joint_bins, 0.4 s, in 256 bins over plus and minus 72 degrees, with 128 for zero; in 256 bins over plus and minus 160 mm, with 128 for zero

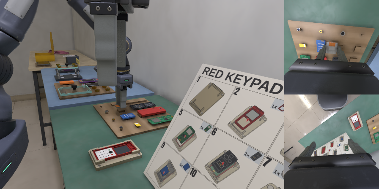R joints -43 28 -15 80 -11 83 31, 443 -43 287, 0 0 -100, 0 100 0, 110. L joints 13 25 -18 103 -14 44 8, 404 410 60, 0 0 -100, -47 88 0, 36. Torso joints 463. Base. Camera 481 -317 336, 1 95 -31, 100 0 3

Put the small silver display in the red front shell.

128 128 128 128 128 128 128 255 102 131 128 139 123 124 159 80 128 128 128 128
